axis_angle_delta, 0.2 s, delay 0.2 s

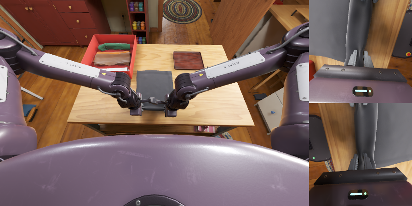R 365 -65 20, 26 14 -96, 97 0 26, 17. L 372 77 18, 26 -14 -96, -96 -1 -26, 20. Base. Head 0 63. Camera 97 0 604, 46 0 -89, 0 -100 0

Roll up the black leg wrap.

right position: -0.2 0.0 -0.1; rotation: -0.01 1.00 -0.05 0.4; gripper: 1.2
left position: -0.2 0.0 -0.2; rotation: -0.15 0.95 -0.26 0.1; gripper: 1.3
base: 0.0 0.0 0.0
head: 0.1 0.0
